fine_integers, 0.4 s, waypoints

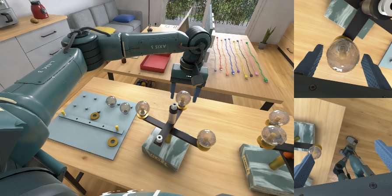R 330 -441 371, -1 -1 -100, -78 -62 1, 110. L 520 106 228, 0 0 -100, -24 97 0, 70. Base. Head 28 42. Camera 103 39 583, 66 35 -67, 47 -88 0
33017,-44052,37077,28170,-13634,-131,11000,51999,10624,22778,3759,-31170,-47,7010,0,0,0,4875,7347

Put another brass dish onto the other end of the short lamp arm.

32999,-44060,37082,28171,-13636,-129,11000,50837,11719,27661,4308,-31105,-36,7010,19,15,-3,4870,7344
